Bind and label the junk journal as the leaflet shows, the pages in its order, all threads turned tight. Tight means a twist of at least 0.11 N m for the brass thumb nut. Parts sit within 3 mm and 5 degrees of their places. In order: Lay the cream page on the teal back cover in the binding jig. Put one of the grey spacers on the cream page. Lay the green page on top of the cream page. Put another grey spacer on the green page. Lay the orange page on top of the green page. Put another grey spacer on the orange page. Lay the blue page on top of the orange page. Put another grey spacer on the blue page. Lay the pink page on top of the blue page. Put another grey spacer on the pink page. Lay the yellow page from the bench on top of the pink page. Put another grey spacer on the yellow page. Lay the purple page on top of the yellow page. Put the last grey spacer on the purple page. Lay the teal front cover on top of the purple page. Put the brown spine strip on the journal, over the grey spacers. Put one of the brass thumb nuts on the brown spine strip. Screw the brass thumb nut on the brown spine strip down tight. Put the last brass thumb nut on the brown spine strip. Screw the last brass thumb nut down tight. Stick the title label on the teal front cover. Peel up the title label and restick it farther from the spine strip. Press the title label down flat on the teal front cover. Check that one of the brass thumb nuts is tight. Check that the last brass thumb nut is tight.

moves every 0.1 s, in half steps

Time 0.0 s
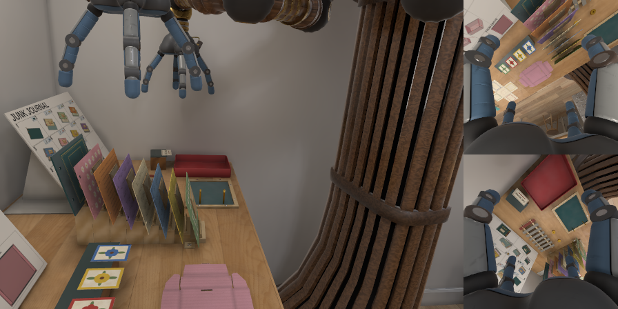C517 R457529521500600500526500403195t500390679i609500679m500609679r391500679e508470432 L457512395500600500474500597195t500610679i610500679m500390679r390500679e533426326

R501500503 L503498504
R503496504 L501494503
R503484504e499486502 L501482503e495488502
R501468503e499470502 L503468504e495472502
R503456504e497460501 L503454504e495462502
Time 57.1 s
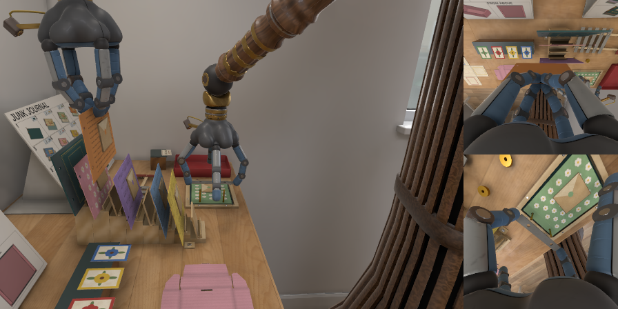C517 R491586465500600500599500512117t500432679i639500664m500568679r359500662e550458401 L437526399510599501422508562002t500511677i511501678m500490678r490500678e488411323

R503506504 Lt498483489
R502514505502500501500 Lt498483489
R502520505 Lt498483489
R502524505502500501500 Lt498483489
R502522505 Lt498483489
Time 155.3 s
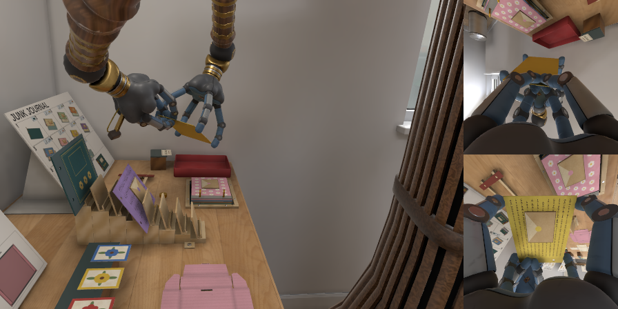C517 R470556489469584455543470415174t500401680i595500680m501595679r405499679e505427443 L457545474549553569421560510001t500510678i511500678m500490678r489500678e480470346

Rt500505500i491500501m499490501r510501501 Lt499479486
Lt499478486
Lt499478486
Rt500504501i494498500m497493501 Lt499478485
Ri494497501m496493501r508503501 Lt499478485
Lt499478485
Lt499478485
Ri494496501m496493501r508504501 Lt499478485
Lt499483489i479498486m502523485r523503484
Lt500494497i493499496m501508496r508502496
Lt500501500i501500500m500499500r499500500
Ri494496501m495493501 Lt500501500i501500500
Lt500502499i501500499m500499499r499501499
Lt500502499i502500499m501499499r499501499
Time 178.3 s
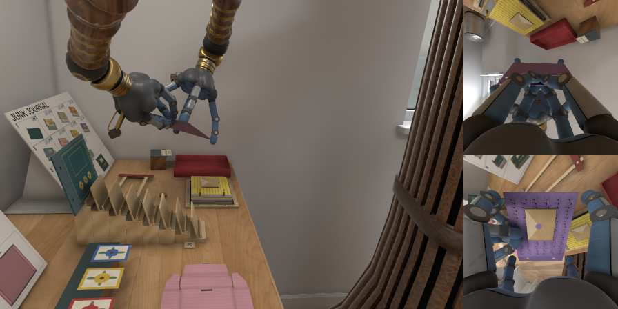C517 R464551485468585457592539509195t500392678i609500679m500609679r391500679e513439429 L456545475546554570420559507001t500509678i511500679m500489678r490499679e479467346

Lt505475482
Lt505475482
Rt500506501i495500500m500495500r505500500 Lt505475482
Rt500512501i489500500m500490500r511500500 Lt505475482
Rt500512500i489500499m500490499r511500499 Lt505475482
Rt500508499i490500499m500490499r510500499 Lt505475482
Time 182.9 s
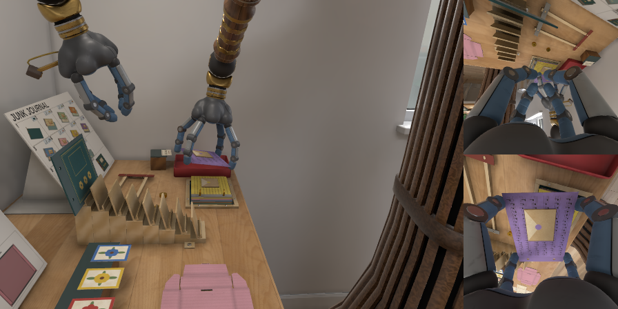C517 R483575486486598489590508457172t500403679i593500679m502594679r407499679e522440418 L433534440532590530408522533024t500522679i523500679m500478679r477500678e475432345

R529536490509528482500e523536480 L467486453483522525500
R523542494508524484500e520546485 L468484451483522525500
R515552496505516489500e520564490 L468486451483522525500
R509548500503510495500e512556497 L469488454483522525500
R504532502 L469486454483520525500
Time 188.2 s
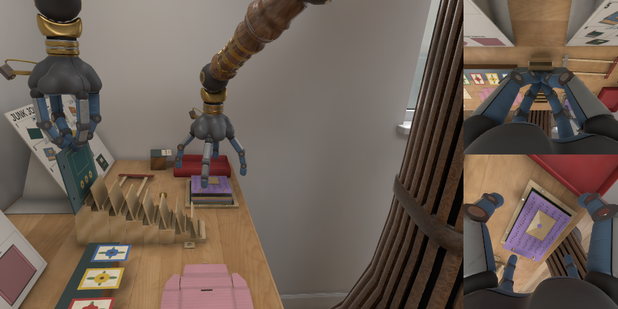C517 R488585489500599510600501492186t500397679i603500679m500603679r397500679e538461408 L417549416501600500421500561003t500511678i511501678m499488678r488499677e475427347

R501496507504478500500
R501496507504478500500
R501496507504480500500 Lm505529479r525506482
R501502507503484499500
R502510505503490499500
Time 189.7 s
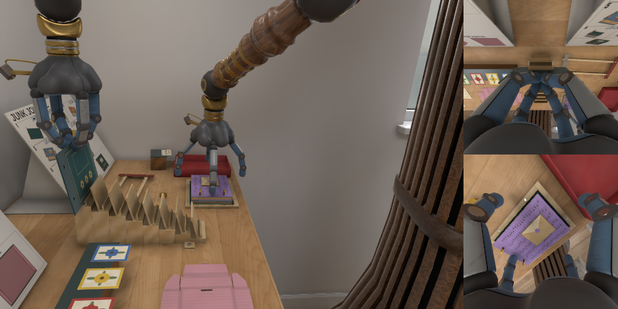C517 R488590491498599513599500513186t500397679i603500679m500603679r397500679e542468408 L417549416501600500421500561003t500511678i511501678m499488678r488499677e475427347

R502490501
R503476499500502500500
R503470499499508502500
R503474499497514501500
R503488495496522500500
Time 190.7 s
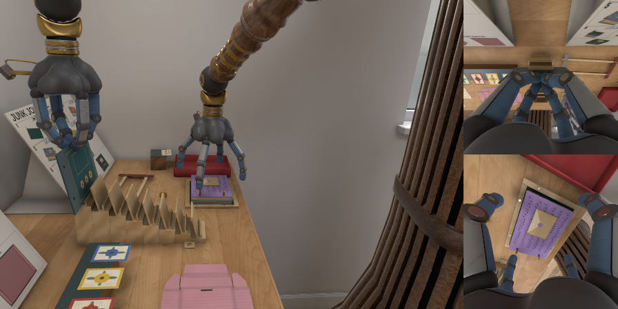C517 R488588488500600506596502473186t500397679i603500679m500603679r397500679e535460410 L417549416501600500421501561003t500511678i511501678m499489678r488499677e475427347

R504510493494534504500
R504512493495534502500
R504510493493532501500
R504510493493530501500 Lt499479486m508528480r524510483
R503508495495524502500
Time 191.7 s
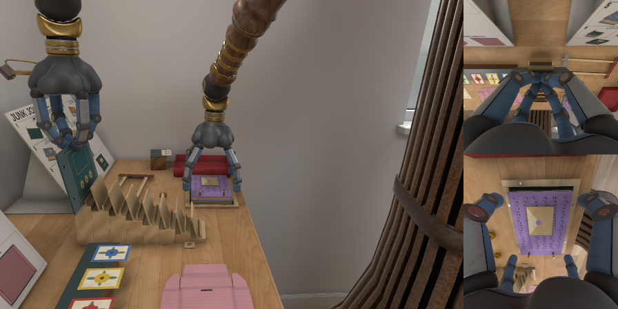C517 R489592485499600498578500438186t500397679i603500679m500603679r397500679e528455415 L417549416501600500421501561003t500511678i511501678m499489678r488499677e475427346

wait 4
R502500501
hold
Lt499478485m509528480r524512483
hold
R502496501 L502496501
R500482500 L505482503
R492470498502496501500t500503500i498500500m500498500r503500500 L508462502
R461470490503486499500t500508500i492500500m500492500r509500500 L508430502
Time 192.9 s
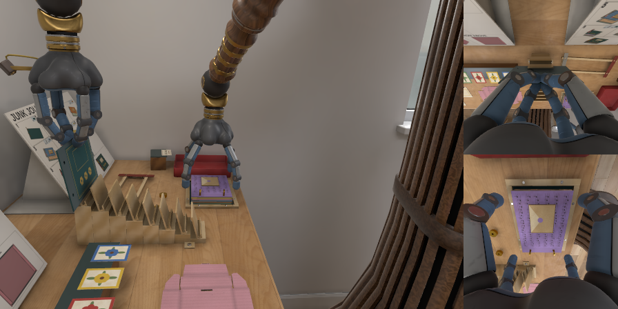C517 R487589484498600499579500439185t500398679i602500679m500602679r398500679e529453414 L417546416501600500421500561003t500511678i511501678m499489678r488500677e475424346

R428480478504474497500t500511500i489500500m500489500r512500500 L508406502
R407490472505468498500t500509500i489500500m500489500r512500500 L507394499t499478486i471494479m509527481r523512484
R401498470504466500500t500506500i489500500m500489500r512500500 L506396487499500497500
R401500470504464500500t500504500i489500500m500489500r512500500 L504416460499500493500
R400500471504464500500t500505500i489500500m500489500r512500500 L504440433501500489500
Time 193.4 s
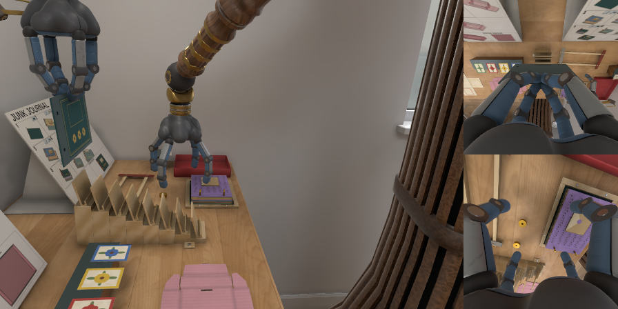C517 R463587477501600503594500465154t500411679i585500679m500585679r416500679e526455417 L418521412501600500421501561003t500511678i511501678m499489678r488500677e481408339

R400500469504464500500t500507500i491500500m500490500r505500500 L503464426502500487500
R402500468504466502500t500508500i496500500m500496500r504500500 L503478435502500487500
R403500471504466502500t500509500i497500500m500497500 L504488455
R408502475504468502500t500499500i496500500m500496500r505500500 L502492477500500496500
R423506480504472502500t500501500i490500500m500490500r510500500 L504494493t499478485r523513484
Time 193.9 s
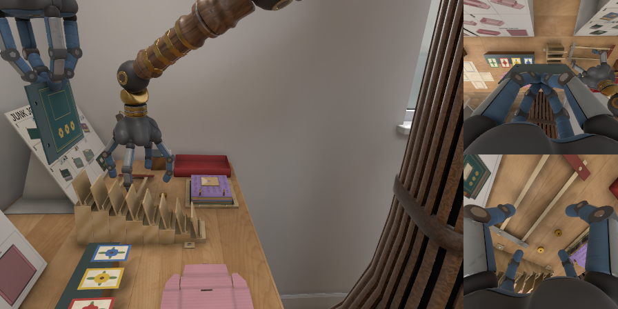C517 R435587468501600508600499498135t500421679i576500679m500576679r424500679e518463428 L419515397509600502421506561003t500511678i511501678m499489678r488500677e485407330

R444512486501480503500t500502500i499500500m500499500r501500500
R471516490499488502500i499500500m500499500r501500500
R491516496t500503500i504500500m500505500r495500500
R501508498498500504500
R504502502
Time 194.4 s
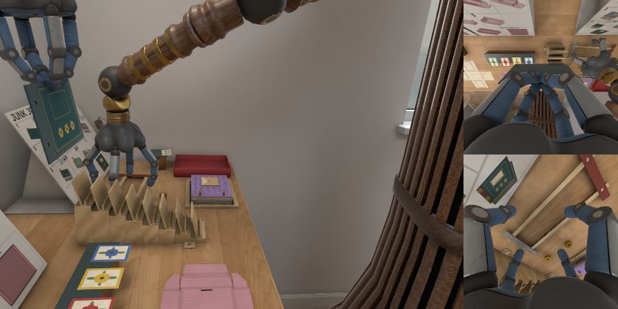C517 R427591466500600509600499508131t500424679i574500679m500575679r425500679e515468434 L419515396510599501421507561003t500511678i511501678m499489678r488500677e485407329

hold
hold
hold
hold
hold
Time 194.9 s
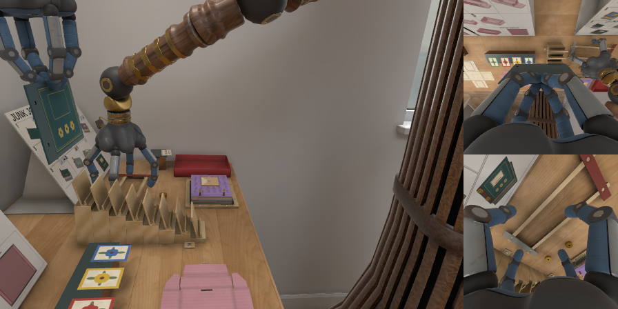C517 R427591466499600509600500508132t500424679i575500679m500576679r424500679e515468434 L419515396510599501421507561003t500511678i511501678m499489678r488500677e485407330

hold
R504504502
R503514504
R503522504
R501522503 Lt499478485m510526482
R501516503
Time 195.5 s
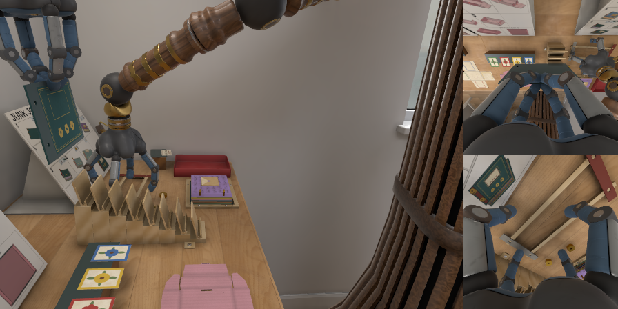C517 R427596466499600509600500508132t500424679i575500679m500576679r424500679e515472437 L419515396510599501421507561003t500511678i511501678m499489678r488500677e485407330

R503508504
R504502506
R503500512
R501500525
R500500536 Lt499478485r522514485
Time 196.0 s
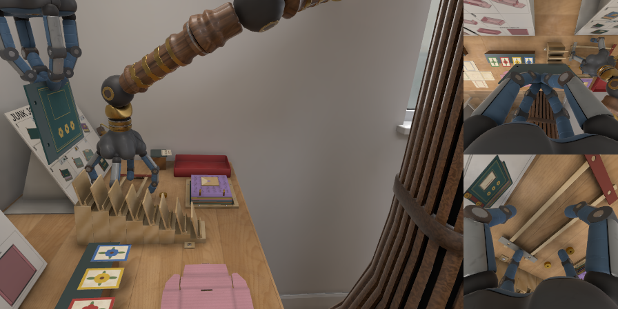C517 R426597468499600508600500508132t500424679i575500679m500576679r422500679e514472438 L419515396510600501421507561003t500511678i511501678m499489678r488500677e485407330

R500500540r502500501
R501500538r503500501
R501500530
R502498519r505500500
R503484508r505500500 Lt499478484
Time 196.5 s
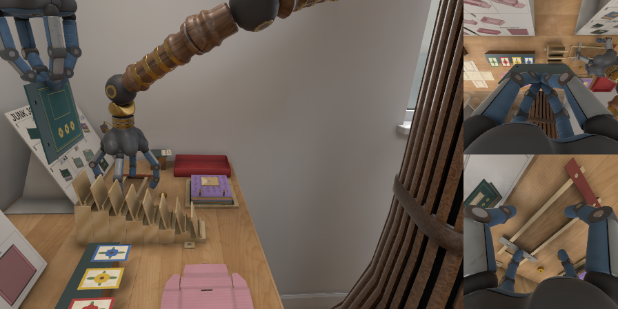C517 R426597476499600508600500508132t500424679i575500679m500576679r423500679e512472442 L419515396510599501421507561003t500511678i511501678m499489678r488500677e485407330

R504472495r504500500
R506474465496500500500r500500499
R507486436491500500500r498500500
R507496430491502500500
R509504440492502498500
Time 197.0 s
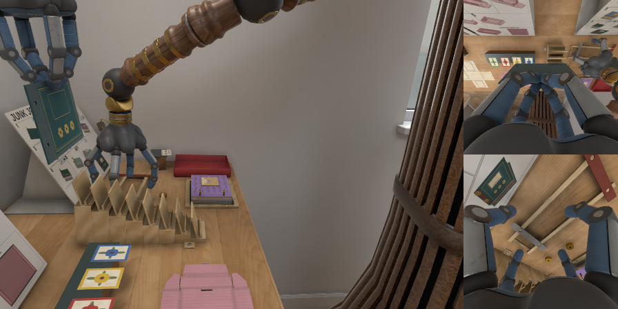C517 R427593464499600503600501507132t500424679i575500679m500576679r425500679e514468436 L419515396510599501421507561003t500511678i511501678m499489678r488500677e485407329

R507504459494500499500
R503500475496500500500
R503498488
hold
hold
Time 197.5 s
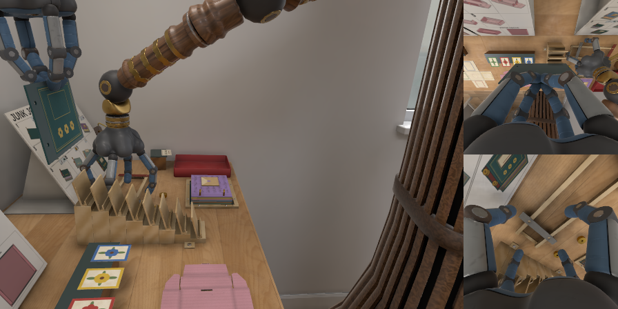C517 R427593457500600500600500507132t500424679i575500679m500576679r424500679e515468435 L419515396510599501421507561003t500511678i511501678m499489678r488500677e485407330

hold
hold
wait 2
R503506499
R504516495
R506526496
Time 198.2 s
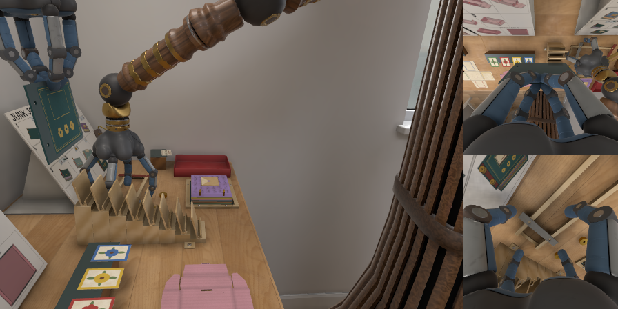C517 R427596457500600500600500507132t500424679i575500679m500576679r424500679e515469436 L419515396510599501421507561003t500511678i511501678m499489678r488500677e485407330

R504530497498498499500
R502522501
R504512502
R504504502
hold
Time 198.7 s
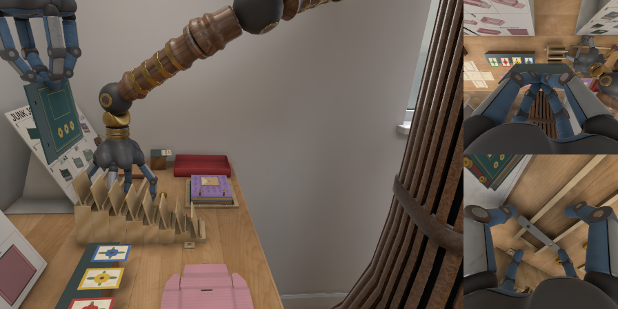C517 R427601456500600499600500507132t500424679i575500679m500576679r424500679e514473439 L419515396510599501421507561003t500511678i511501678m499489678r488500677e485407330

hold
Rt500504500i495500500m500495500r505500500
hold
Rt500504500r505500500
Rt500504500i496500500m500496500r504500500
Rt500501500i498500500m500498500r502500500
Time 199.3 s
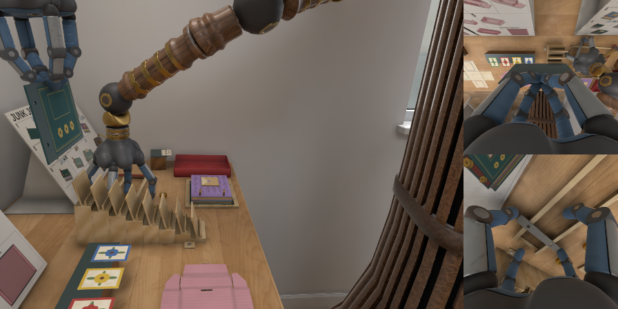C517 R427601456500600499600500507124t500428679i571500679m500571679r429500679e514473439 L419515396510599501421507561003t500511678i511501678m499489678r488500677e485407330

Rt500505499i493500499m500493499r507500499
Rt500501500i499500500m500499500r501500500
Rt500504499i494500499m500494499r506500499
Rt500501500i502500500m500501500r498500500
Rt500502500m500501500
Rm500501500 Lt499478485m511525483
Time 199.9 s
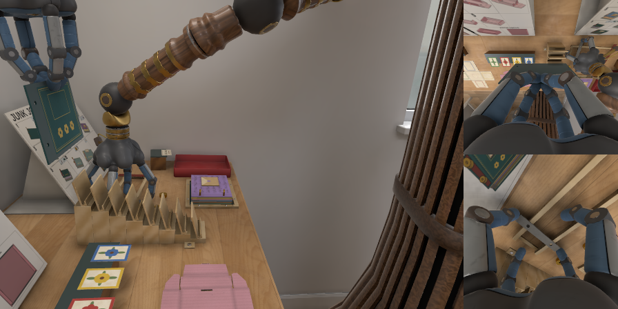C517 R427601456500600499600500507118t500431679i566500679m500569679r433500678e514473439 L419515396510599501421507561003t500511678i511501678m499489678r488500677e485407330

Rm500499500
hold
Rm500498500
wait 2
R504482502m500497500
R510464503
R538454505
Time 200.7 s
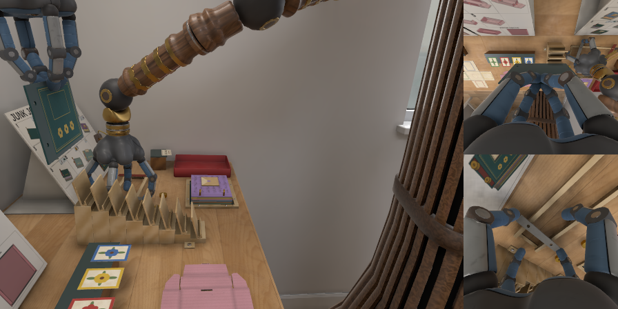C517 R428597457500600499600500507117t500432679i568500679m500569679r432500678e515470436 L419515396510599501421507561003t500511678i511501678m500489678r488500677e485407330

R570452507
R591460509502498501500
R603470512e545466435
R607478514501498498500t500502500m500497500e545474444
R606482516
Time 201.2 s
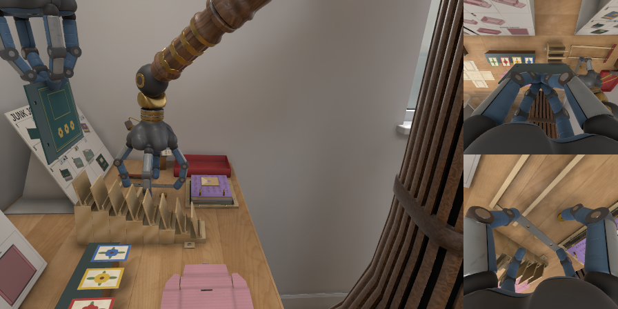C517 R452588459499600499600502509117t500432679i568500679m500569679r432500678e527457416 L419515396510599501421507561003t500511678i511501678m500489678r488500677e485407330

R606488516502498496500
R607492517502496496500
R606494516
R601498516501498498500
R585500513
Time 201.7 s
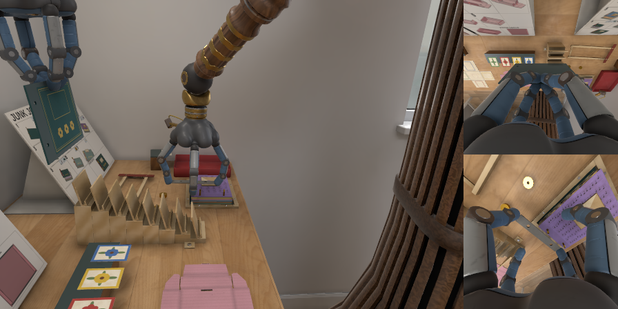C517 R480586463499600500599501511117t500432679i568500679m500568679r432500678e539451405 L419515396510599501421507561003t500511678i511501678m500489678r488500677e485408330

R567500513501498498500
R547500509
R530500508
R513500504m500497500
hold
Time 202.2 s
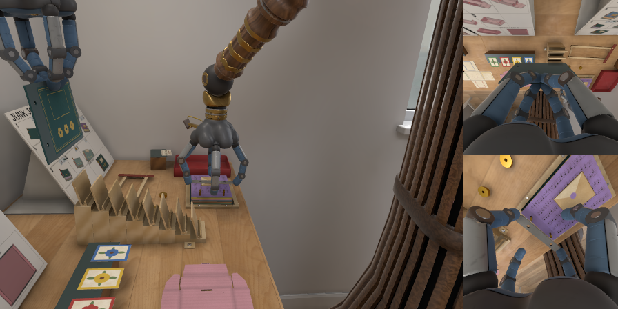C517 R491586465499600500599501512117t500432679i568500679m500568679r432500678e543450402 L419515396510599501421507561003t500511678i511501678m500489678r488500677e485408330

hold
R504498502
hold
hold
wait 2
R503506504
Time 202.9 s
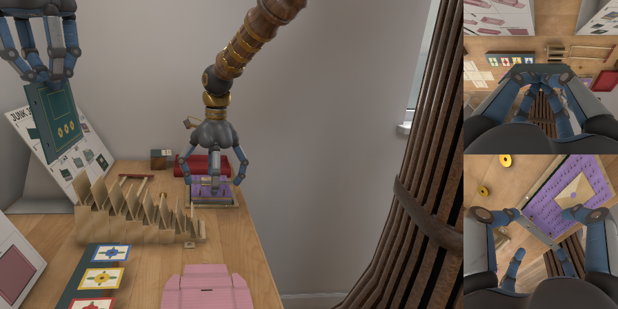C517 R491586465500600500599500512117t500432679i568500679m500568679r432500678e543450402 L419515396510599501421507561003t500511678i511501678m500489678r488500677e485408330

R502514505m500496499
R501520507
R501522507
R502520505t500503499m500497500
R504516502
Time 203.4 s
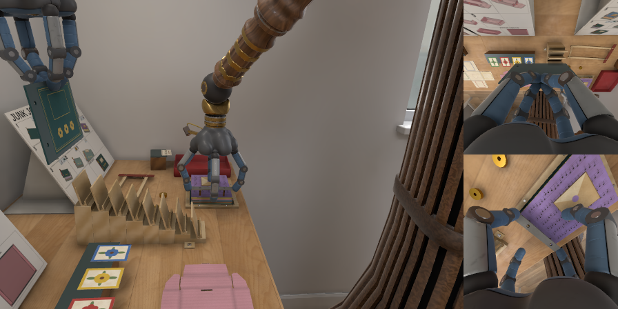C517 R491592466500600500599500512117t500432679i568500679m500568679r432500678e542455404 L419515396510599501421507561003t500511678i511501678m500489678r488500677e485408330

R504512500504500502500
R503510499510500503500 Lt499477484i471495478r521513485
R501506498510500503500
R503504499506500501500
hold
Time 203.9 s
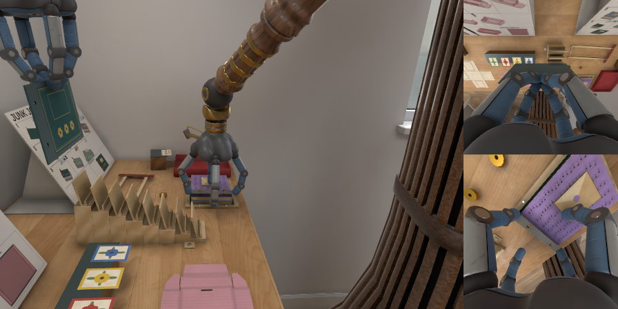C517 R491594466499600507599500512117t500432678i568500679m500568679r432500678e546457402 L419515396510600501421507561003t500511678i511501677m500489678r488500677e485408330

R501500503502500501500t500502500
hold
hold
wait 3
Rt500496501i504500501m500504501r496500501
Rt500483502i521500501m500515500r480500501
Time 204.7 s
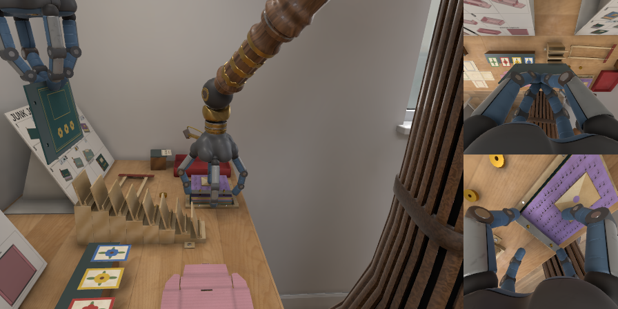C517 R491594466499600507599500512117t500432679i568500679m500568679r432500679e546457402 L419515396510599501421507561003t500511678i511501677m500489678r488500677e485408330

Rt500458496i540500498m500542496r460500498
Rt500448487i551500490m500557487r449500490
Rt500458484i541500487m500544488r458500487
Rt500472484i526500488m500529487r474500488
Ri519500489m500516491r482500489
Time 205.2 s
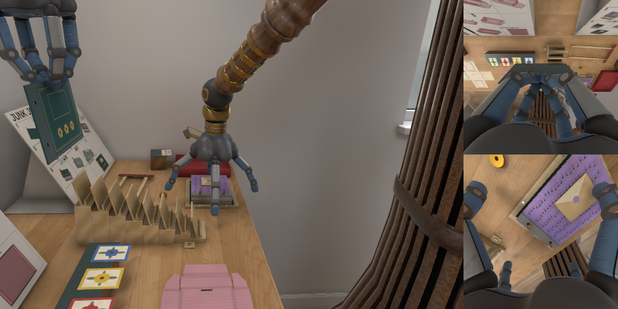C517 R491594466499600507599500512195t500374667i626500669m500629668r373500669e546457402 L419515396510599501421507561003t500511678i511501677m500489678r488500677e485408330

Rm500509494
Lt500478484i472494478
Rt500500498 Li472495478m512525482
Rt500505504i499500500m500499500r501500501
R504492502t500510509i492500503m500492503r508500504 L508500511502498496500
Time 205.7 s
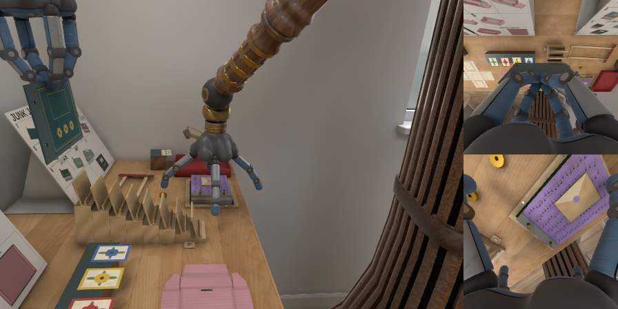C517 R491594466499600507599500512195t500364659i638500662m500638662r363500662e546457402 L419515396510599501421507561003t500511677i511501677m500489678r488500677e485408330

R504484502t500511510i487500507m500487508r513500508 L515506525504494493500
R500468504497500501500t500510508i487500508m500487508r512500507 L524516547508486488500e482526523
R497450510495500502500t500511508i488500508m500489508r510500507 L534524568511480483500
R493440523490498506500i489500507m500494504r507500504 L538528581512476479500
R488438534484498510500t500502502i495500504m500495504r506500504 L543532585514476476500
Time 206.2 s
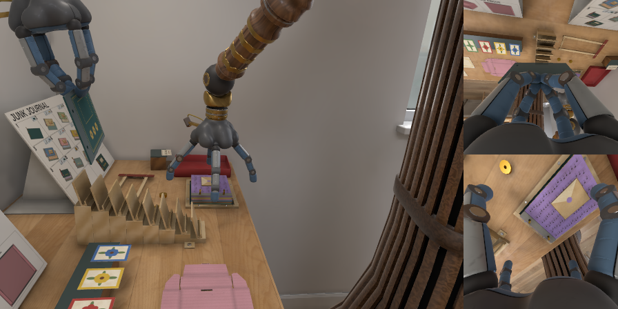C517 R490584468496600503599503513195t500382674i620500673m500621672r378500672e545450401 L426520411522597511414514550003t500511677i511501677m500489678r488500677e481415335

R483436539480498513500t500502501i496500503m500495504r506500504 L543532585516476477500
R482436542479498512500t500500499i498500501m500496502r503500502 L542532583516474477500
R480436541479498512500t500500499i499500500m500497501r501500500 L544532584516474477500
R478438540479498512500t500500499i497500501m500496501r503500501 L544532584515474478500
R474440541479496512500t500504501i493500503m500492503r507500503 L544532584515474478500
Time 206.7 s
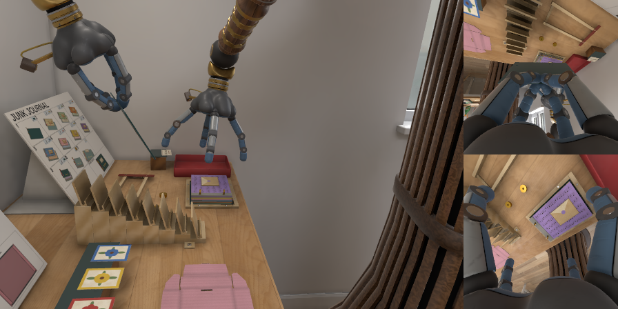C517 R483566478485598484598518513195t500383674i616500675m500615675r384500675e532442409 L437530435538587532409528531003t500511677i511501677m500489678r488500677e477430340

R472440540479496512500t500505502i492500503m500491503r508500503 L544532584516474477500
R469442536478498514500i494500503r506500503 L544532584516474477500
R465444534478498514500t500498500i505500498m500506498r496500498 L545532582516474477500
R469450532481498511500t500497500r494500498 L545532582516474477500
R471454528482498509500 L543532581515476478500
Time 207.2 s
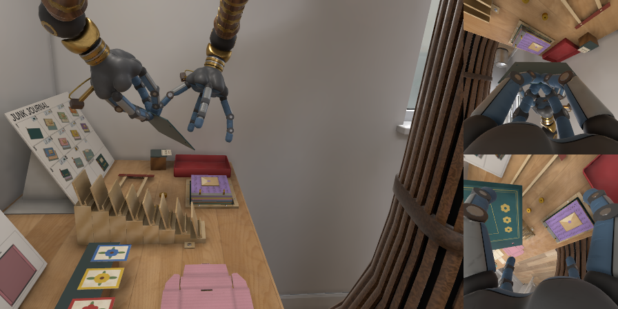C517 R474551487474590466594531511195t500385676i613500676m500613676r387500676e517436424 L449538458546571553412546514003t500511677i511501677m500489678r488500677e476448344

R476462522485498508500 L539528570513478482500
R482472518488500507500i501500500 L532522558511480486500
R490478511491500505500 L525514541510486489500
R495486506 L516508526506492492500
R497492505497500501500 L509504513
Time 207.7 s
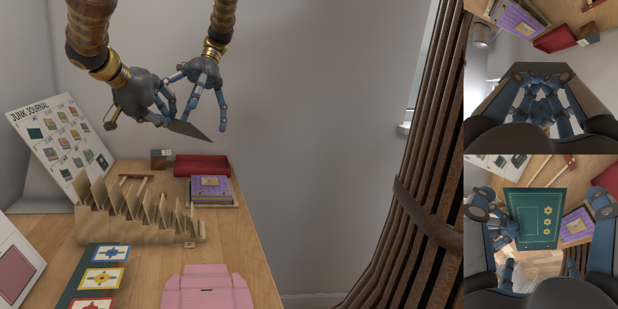C517 R469543490470585457593537509195t500384676i616500675m500615676r385500676e511432432 L456544473546560566418557506003t500511677i511501677m500489678r488500677e477460346

R500496504499500502500
Lt500478485i472495479
hold
hold
L504498502500498500500
hold
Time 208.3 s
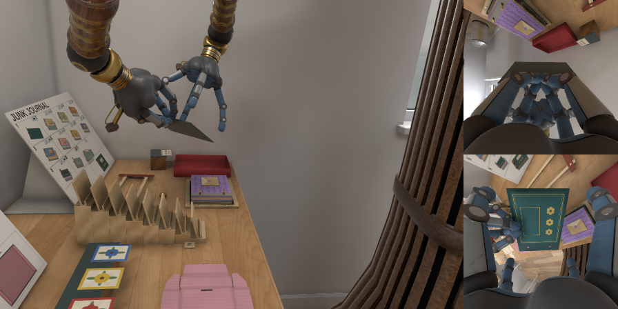C517 R468543491470585457592537509195t500384676i616500676m500615676r385500676e511432433 L456544473546560566418557506003t500511677i511501677m500489678r488500677e477461346

hold
R499510493496500503500
R494522486495502506500 L502498501
R490532480495502506500 L502498501
R488536479496502505500
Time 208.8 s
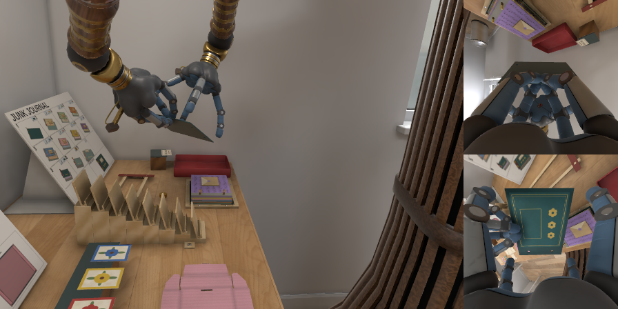C517 R466547487467583454591540507195t500384676i616500676m500615676r385500676e510435433 L456544473545560566418557505003t500511677i511501677m500489678r488500677e478461346

R492528485
R495518491
hold
R503500499
Rt500504502i497500502m500498502r502500502
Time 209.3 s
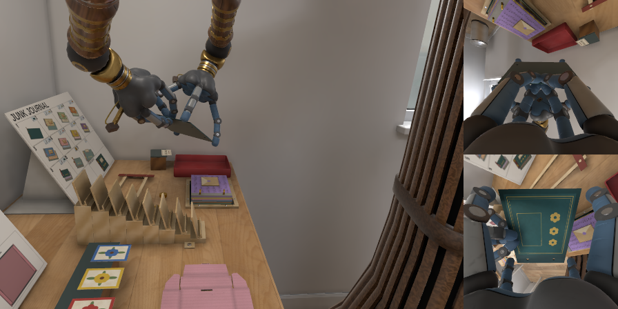C517 R465552485466582454591541506195t500384676i616500676m500615676r385500676e511437433 L456544473545559566418557505003t500511677i511501677m500489678r488500677e478461346

Rt500509503i491500503m500492503r508500503
Rt500512503i487500503m500487503r512500503
Ri489500502m500488502r512500502
hold
Rt500492498i499500500m500499500r501500500
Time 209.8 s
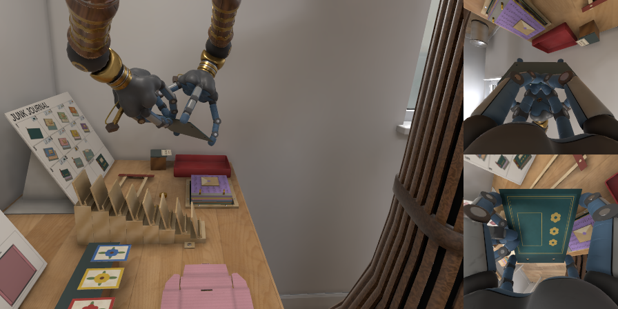C517 R465552485466582454591541506190t500394679i603500679m500604679r396500678e511437433 L456544473545559566418557505003t500511677i511501677m500489678r488500677e478461346

Rt500494499i494500502m499494502r505500502
Rt500498500i491500503m500491503r509500503
hold
hold
hold
Rm498494501
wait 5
Ri495499501r507502502
hold
hold
Rm497493502 Lt500488493i485497491m504514492r511504494
Lt500501500i499500500m500501500r501500500
Li501500500m500499500r499500500
Lt500501499i501500499m501499499r499501499
